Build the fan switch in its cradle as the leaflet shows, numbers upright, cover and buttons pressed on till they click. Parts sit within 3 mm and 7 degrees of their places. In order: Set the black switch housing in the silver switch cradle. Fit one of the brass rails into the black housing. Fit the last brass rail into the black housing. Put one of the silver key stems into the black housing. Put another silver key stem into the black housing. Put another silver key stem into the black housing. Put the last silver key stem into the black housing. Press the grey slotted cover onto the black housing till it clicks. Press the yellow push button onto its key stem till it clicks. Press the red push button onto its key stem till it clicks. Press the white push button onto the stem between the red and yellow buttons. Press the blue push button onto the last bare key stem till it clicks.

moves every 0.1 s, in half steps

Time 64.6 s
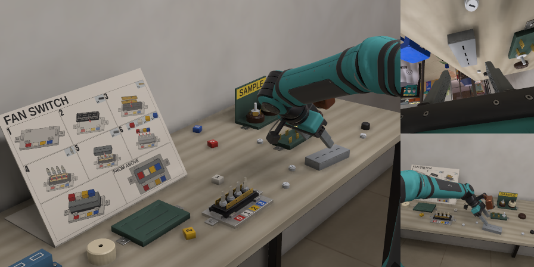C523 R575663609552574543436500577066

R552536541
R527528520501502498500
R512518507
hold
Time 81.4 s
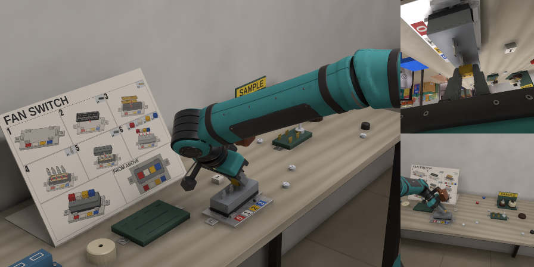C523 R518665559544574551424500565021

R491476487498500504500
R487480482
R486488480498500504500
R487492482
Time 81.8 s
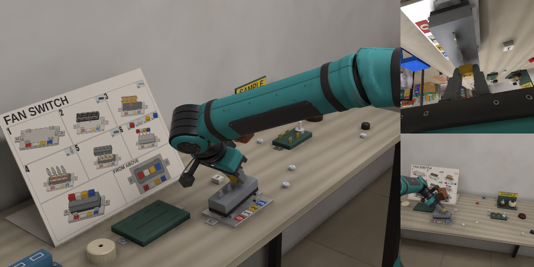C523 R517662558543574551424499565021

hold
hold
hold
hold
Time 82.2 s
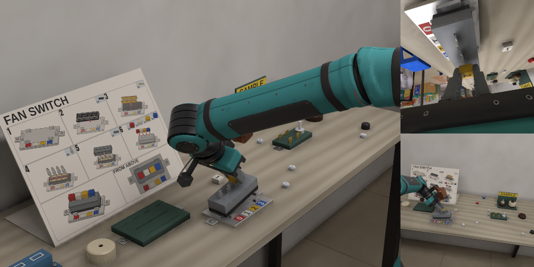C523 R516662557543575551424499565021

hold
hold
hold
hold
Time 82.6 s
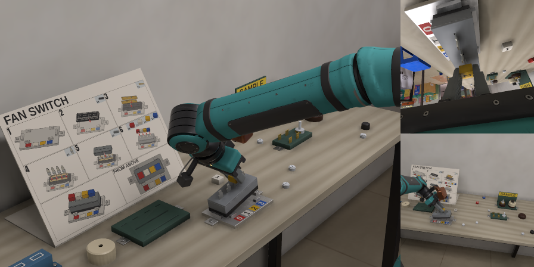C523 R516662557543575551424499565021

hold
hold
hold
hold
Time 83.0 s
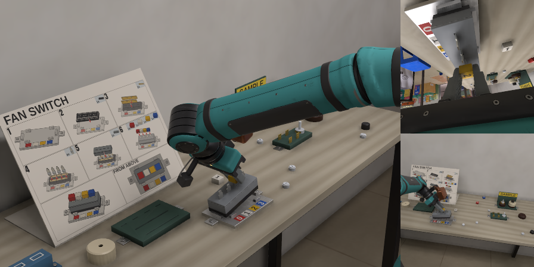C523 R516662557543575551424499565021

hold
hold
hold
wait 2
R500500500497498505500
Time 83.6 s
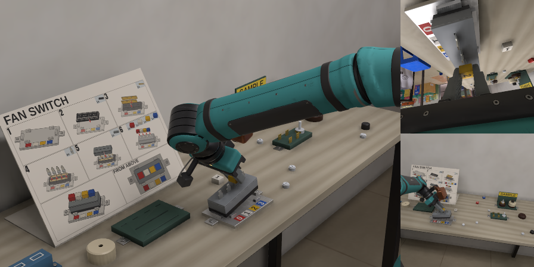C523 R516662557543575551424499565021

R504500507495498507500
R506502510
R506504510
R506506508
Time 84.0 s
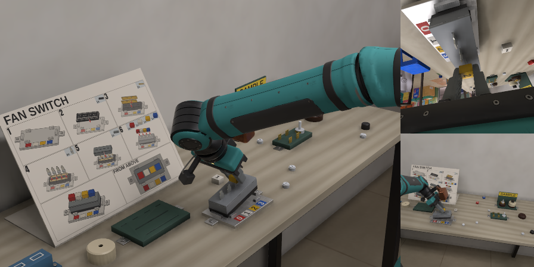C523 R516662558540577549424498565021

R504510505
R503514500
R503516500500500500500
R503522500
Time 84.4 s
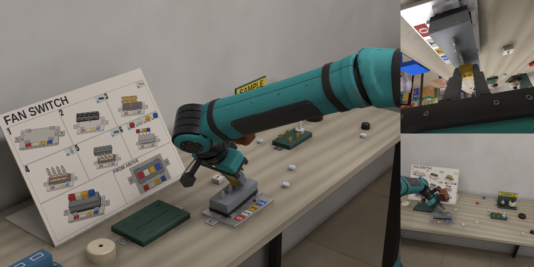C523 R517664559540577549424498565021

R503528500498500501500
R504532502
R503540503
R503540503496500501500
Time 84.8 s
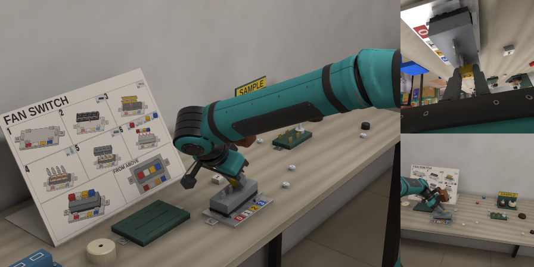C523 R517666559540577550424498565022

R503540503
hold
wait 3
R503510503498500501500
R501492502500500500500
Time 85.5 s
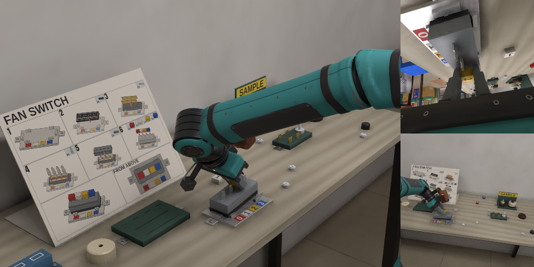C523 R517667559540577550424498565021

R500476497508500494500
R496464493518500485500
R494464487529500478500
R491476484532500476500
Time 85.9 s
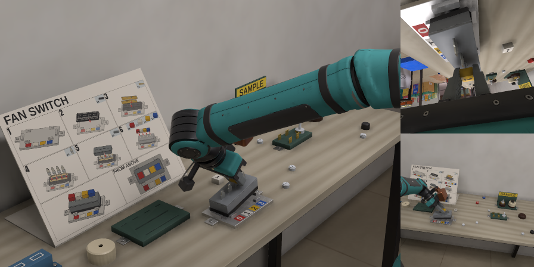C523 R516663558544571554424498565021

R493494485527500480500
R494506490518500485500
R498508494511500491500
R500506497
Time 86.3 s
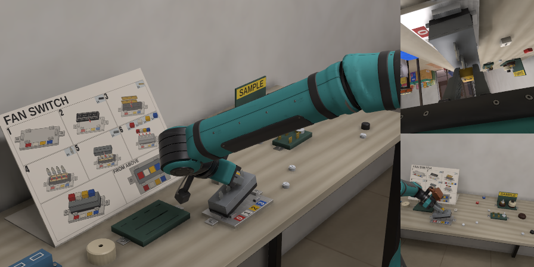C523 R515663556550560562423498564021

hold
hold
hold
hold
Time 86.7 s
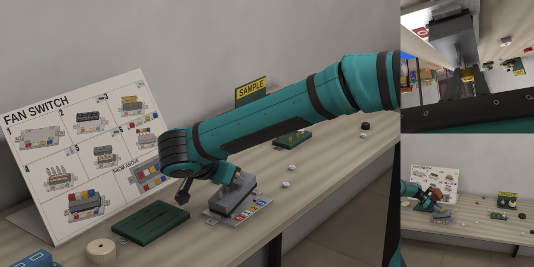C523 R515663556551559562423498564021

R509508505503502497500
R517510514505502496500
R520512517505502493500
R520512517
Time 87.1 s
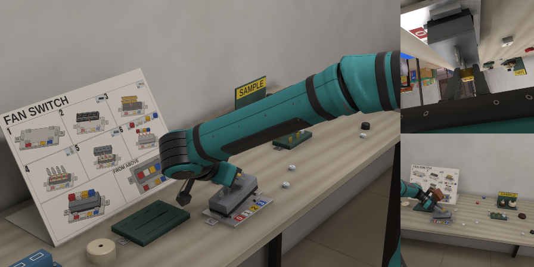C523 R516664558552559563424498565021

R516512513
R509514508505500496500
R507516505
R504520502
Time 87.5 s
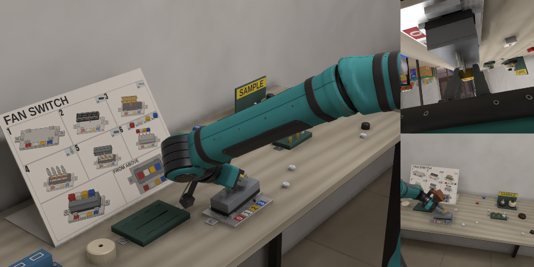C523 R518665559553557563424498565021

R504528502502500499500
R504534502
R504542502498500501500
R505550503
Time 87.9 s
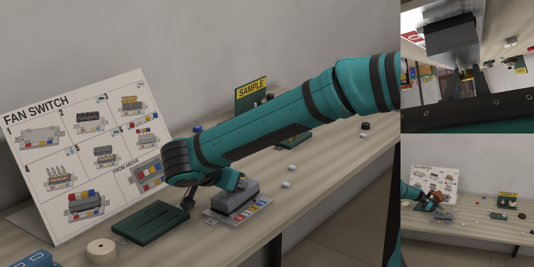C523 R518666559553555565424498565022

R505548503
R500500500500500500500
R498500501
hold
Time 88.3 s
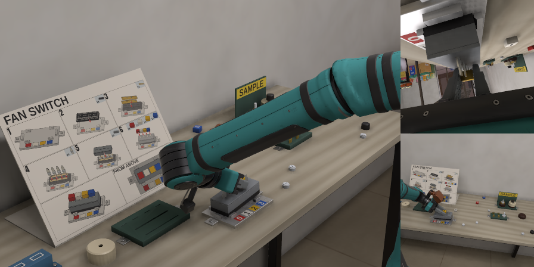C523 R518667559554553565424498565021

hold
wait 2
R499500498501500502500
R497500497501502502500
R498500494
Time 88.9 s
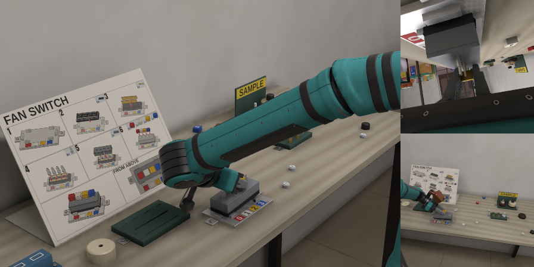C523 R518666559554554564424498565021

R498500494501504502500
hold
R499500496501502502500
hold
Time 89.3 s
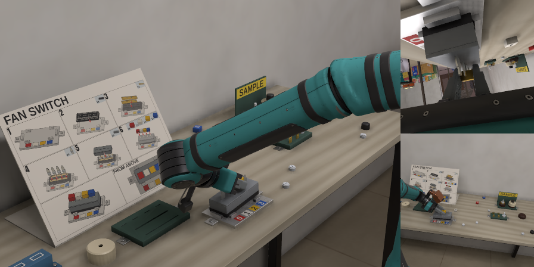C523 R518666559555554564425498567021

hold
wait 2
R503504500500500503500
R504506502497500505500
R504510502494500505500
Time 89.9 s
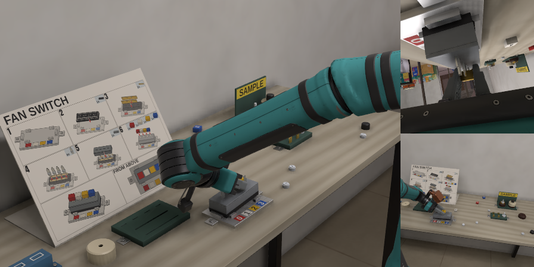C523 R518667558555555563426497567021

R504510502493500507500
R503508503
hold
R503504500
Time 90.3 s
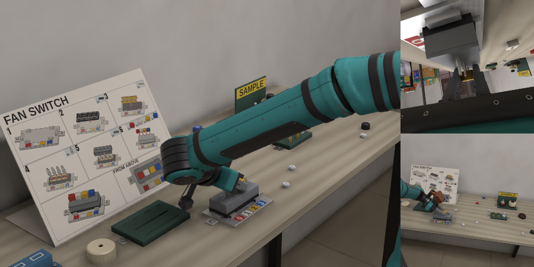C523 R518668559553558561426498567021

hold
hold
R501502501
R500502500501500501510
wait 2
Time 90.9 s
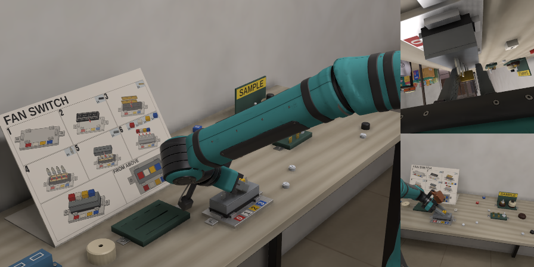C523 R518668559553558562426497567031

hold
R503500500
R503488500
R503476500
R501460501499498501500
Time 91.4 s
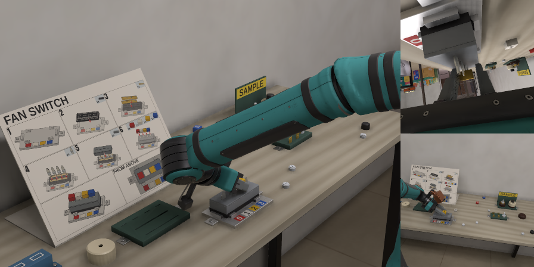C523 R518667559553558562426497567031

R501452507500496500500
R495458531497486500500
R491470559497474500500
R486484585496462501500
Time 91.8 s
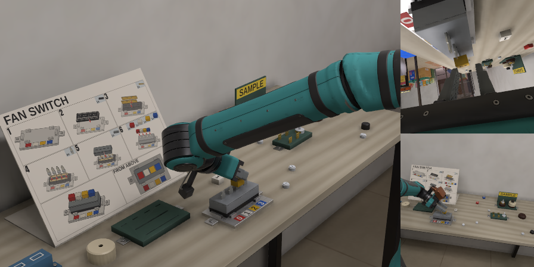C523 R517661562550559564422498563031

R483492603495454504500
R481494613495450504500
R479496616495448503505
R480496616495446503500
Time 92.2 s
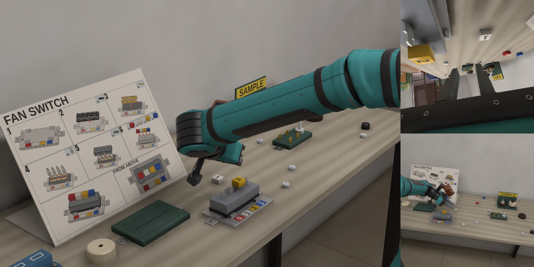C523 R514660578533562572410498543031

R480496618495446503500
R479494618496446501500
R480494617496446501500
R479496618496446501500
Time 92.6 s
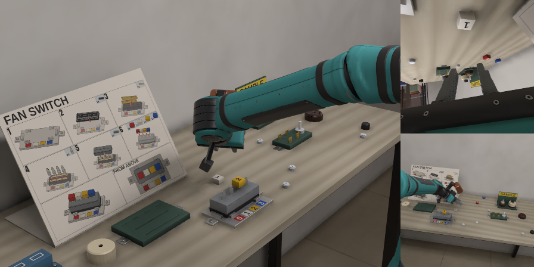C523 R511660594515564575402499520036

R479498617494446501500
R479496618494446501500
R479496617494448500500
R481494611496450500500
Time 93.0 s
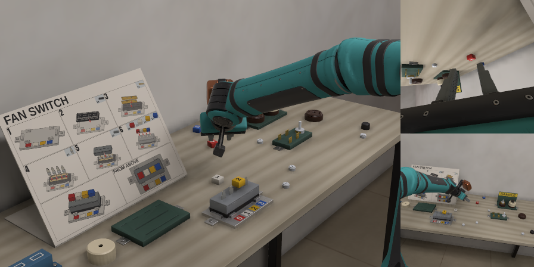C523 R508660612494567574400499492036

R482494605498454500500
R484496599498456500500
R485498593498458500500
R484502591498458499500
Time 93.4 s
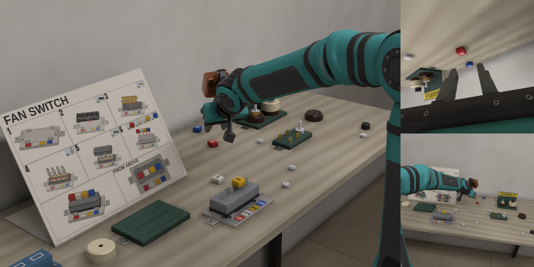C523 R505660629475570567406499466036

R486518584498462499500
R487538577499466497500
R490552556499474497500
R493552533
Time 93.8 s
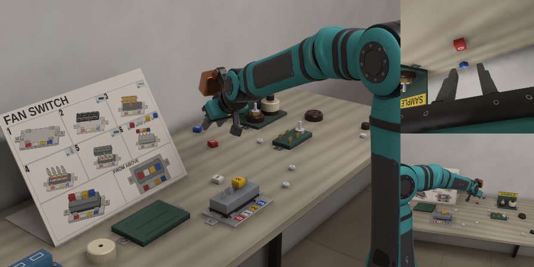C523 R502665642464571560414500449036

R497538512
hold
hold
hold
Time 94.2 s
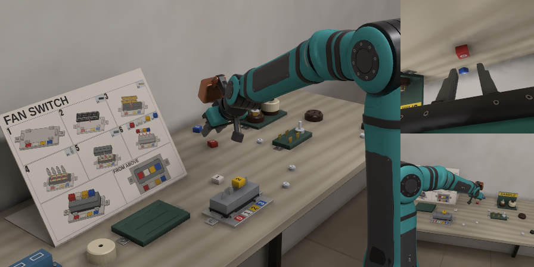C523 R502670644462571559416500446036

hold
R502508497
R504520498
R504534498
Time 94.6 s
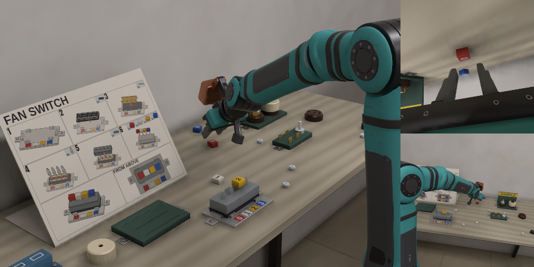C523 R502672644462571559416500446036

R503540499
R501536498
R502528497500498500500
hold
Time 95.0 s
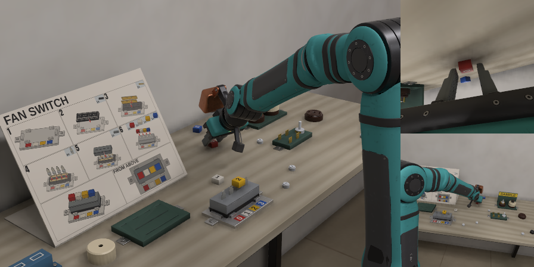C523 R502677644462571559416500446036

hold
R501498498500500500500
R499498497500500500464
hold
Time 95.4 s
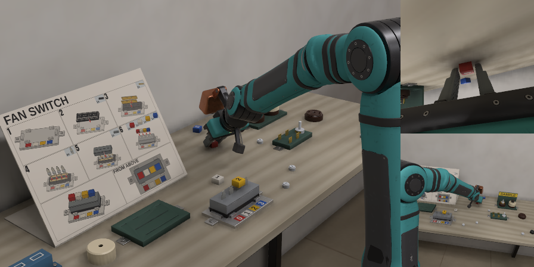C523 R503678644462571559416500446030

hold
hold
R501494498
R501478498
R501458496500502500500
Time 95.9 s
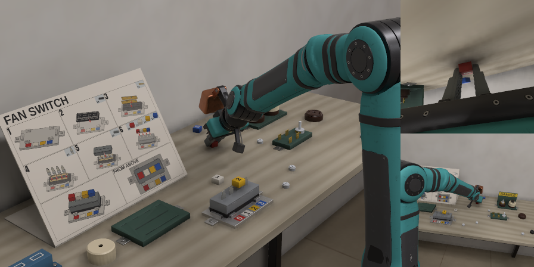C523 R502678644462571559416500445021

R500428488500504500500
R501406477500508500500
R503402452500518500500
R505410428500526500500
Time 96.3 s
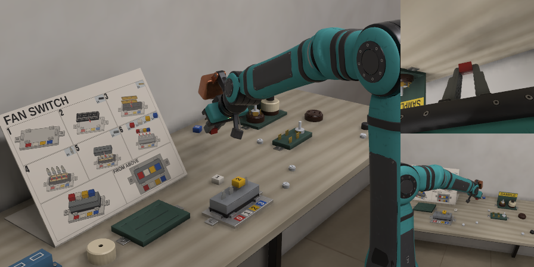C523 R502664640465571560414500450021

R506434405500534500500
R505460393500540500500
R506480386500544500500
R506492378500548500500
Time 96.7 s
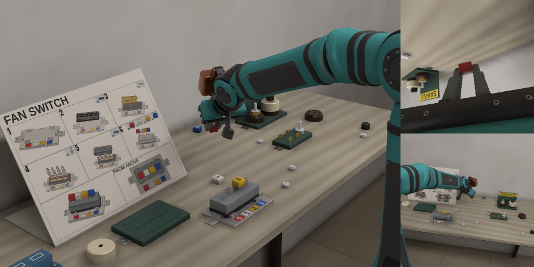C523 R503658624478572566405500468021

R508496369502550501500
R508496362502552501500
R509496358502554500500
R507496357500554500500
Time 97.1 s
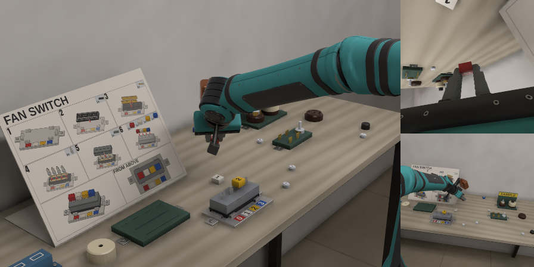C523 R504658603496571570400500494021

R508498356500554500500
R507498356498554500500
R507500356498556500500
R508498356498556500500
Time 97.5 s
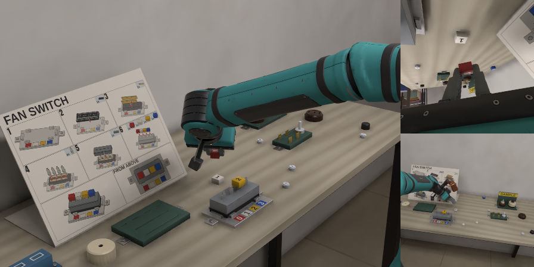C523 R505658582515571569403499522021

R507500354498556500500
R507500353498554499500
R508500356497554499500
R506502365497550499500
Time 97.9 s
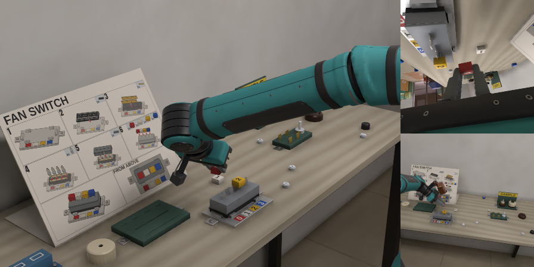C523 R506658560533571562412499548021

R505504381497544499500
R504512409497534499500
R504514435497524499500
R503514463
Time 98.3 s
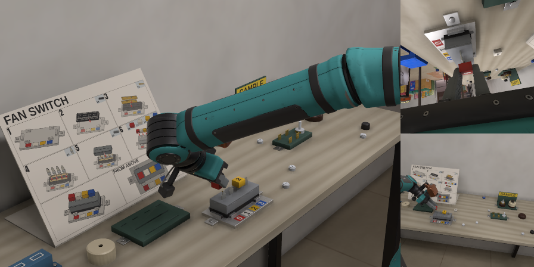C523 R506659548543571556422499562021

R502508480497508500500
hold
hold
hold
R509498508
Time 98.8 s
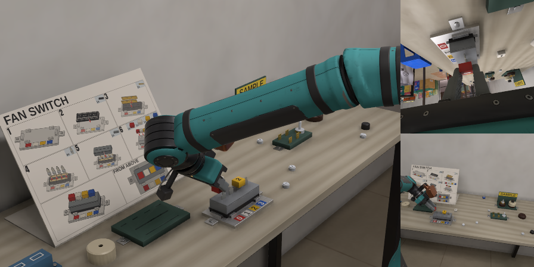C523 R506660545545571554424500565021

R516500516
R520502517
R519504516
R512508511500502500500
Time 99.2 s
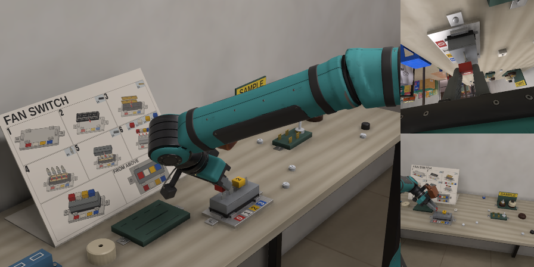C523 R508661547545571554424500565021

R507510505
R503514503
R502516499
R503522500498500501500
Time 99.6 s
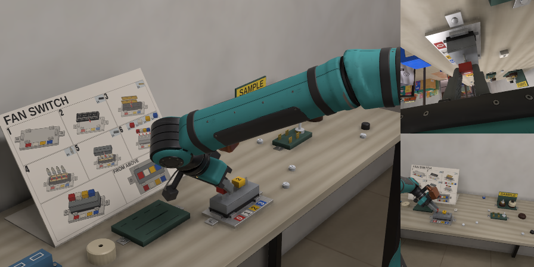C523 R509663548546571553424500565021

R503526500
R504530502
R504532502497500503500
hold
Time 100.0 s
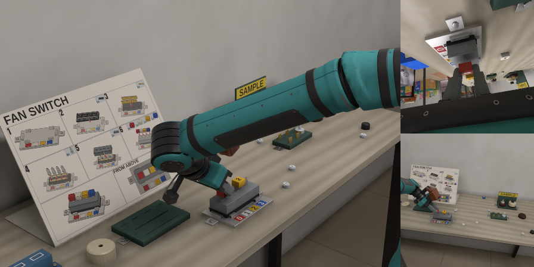C523 R509665548546571553424500565021

hold
hold
hold
R504518502498500501500
R503506500500500500510
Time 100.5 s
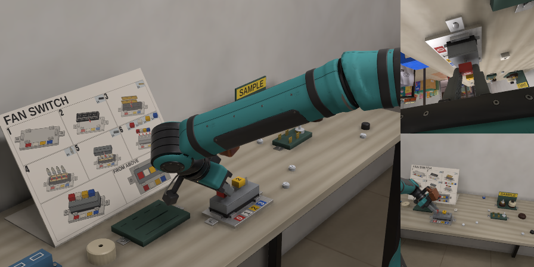C523 R509665548546571554424499566021

R502504499
hold
hold
R502490499
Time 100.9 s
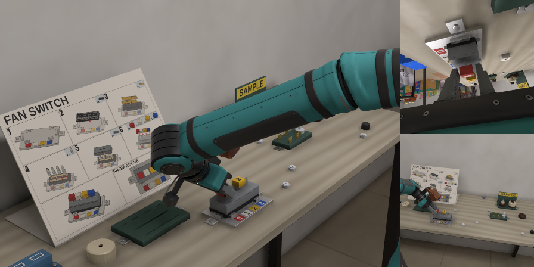C523 R509666548546571554424499566031

R502480499
R501468502500498500500
R501454507500492500500
R500448516498482501505
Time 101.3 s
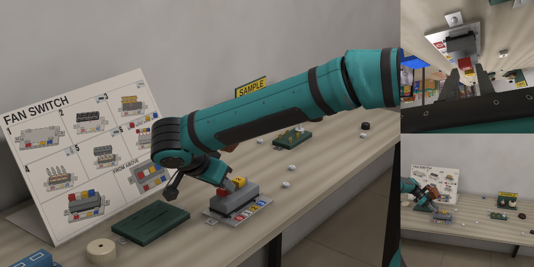C523 R509662549545571554423500564032

R499456527497470503500
R498468535497458503500
R498482541497450502500
R497492545497446502500
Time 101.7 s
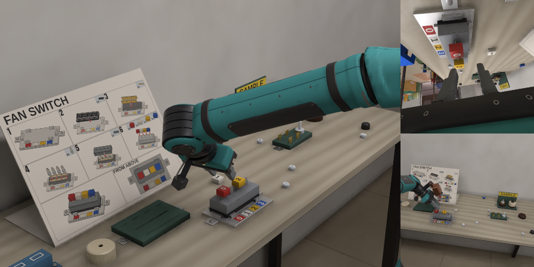C523 R509657553534573560413500550036

R496494546495446503500
R496498546495444503500
R494498545495444504500
R496498545497444503500
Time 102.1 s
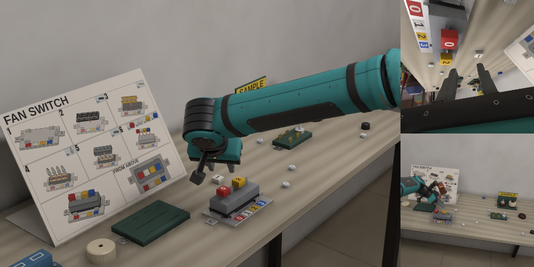C523 R508657561513575565402500520036

R494498545497444503500
R495498545496444501500
R496498547496444500500
R497498546494444500500
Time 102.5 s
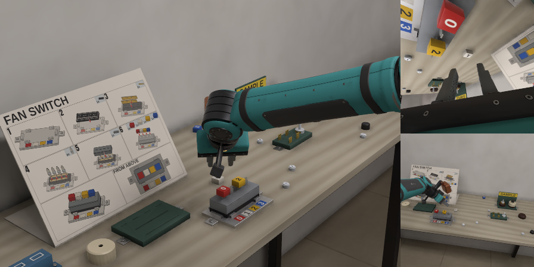C523 R507657567497577564400500495036

R495498546496444500500
R494496546496444499500
R495496544496444499500
R496496545496446499500
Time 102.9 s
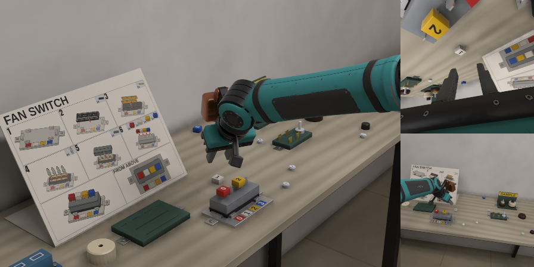C523 R506657574479579558406500466036

R496496545496446499500
R497498545496444498500
R497502544496444498500
R497510543497444498500
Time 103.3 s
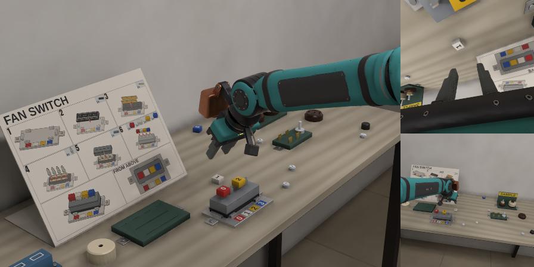C523 R505657582463581546422500438036

R497536538498450496500
R497562531498460496500
R499572521499472499500
R499568511500484500500
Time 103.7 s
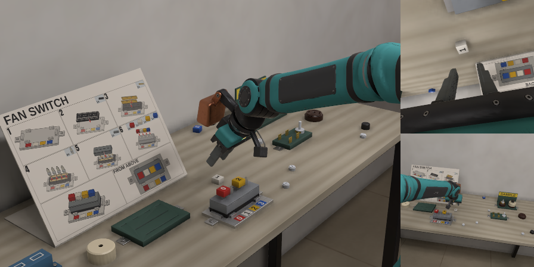C523 R504666587456582536436500423036

R501546504
hold
hold
hold
